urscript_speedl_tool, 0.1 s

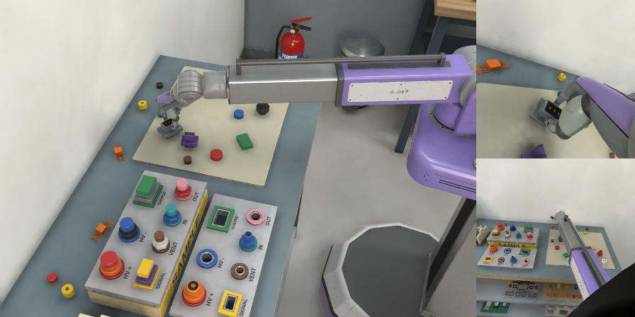R -200 1031 1134, 0 100 0, -62 0 78, 7, tips 15 27 122, 16 65 123, 7 34 81, -8 30 74, -17 31 65. Base. Camera 1086, 1 72 69, 100 -1 0

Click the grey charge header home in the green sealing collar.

speedl(in_tool([0.000, -0.016, -0.092, 0.00, 0.00, 0.00]), a=5)
rq_move(255)
set_thumb([0.000, 0.000, 0.000])
set_index([0.000, 0.000, 0.000])
set_middle([0.000, 0.004, -0.011])
set_ring([0.001, -0.005, -0.019])
set_little([0.003, -0.003, -0.014])
set_base([0.000, 0.000, 0.00])
